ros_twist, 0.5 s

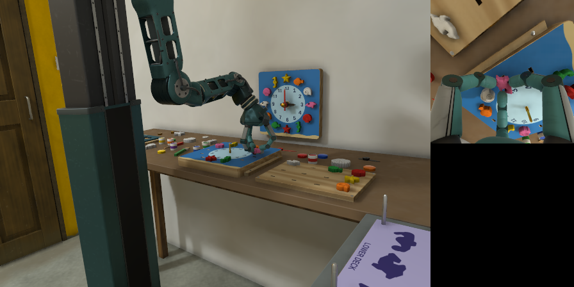R 261 289 51, 0 0 -100, -99 -13 0, 23, tips 0 -20 136, 19 11 137, -15 9 135. Base. Camera 523 -734 325, -36 90 -22, 93 36 -6

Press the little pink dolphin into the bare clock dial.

twist: {linear: {x: -0.001, y: 0.001, z: -0.004}, angular: {x: 0.00, y: 0.00, z: 0.00}}
gripper: {position: 0.008}
thumb: {thumb_x: 0.000, thumb_y: 0.000, thumb_z: 0.000}
index: {index_x: 0.000, index_y: 0.000, index_z: 0.000}
middle: {middle_x: 0.000, middle_y: 0.000, middle_z: 0.002}
cmd_vel: {linear: {x: 0.000, y: 0.000}, angular: {z: 0.000}}
